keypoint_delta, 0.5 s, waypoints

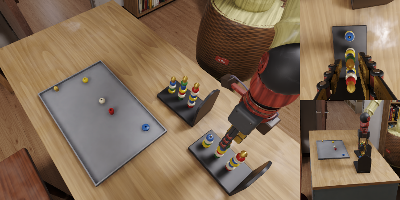R 213 514 216, -1 100 0, 80 0 60, 34. Base. Camera 668, 0 83 55, 100 0 0

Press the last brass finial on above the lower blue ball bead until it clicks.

R480421508501499511502499493 B500499500
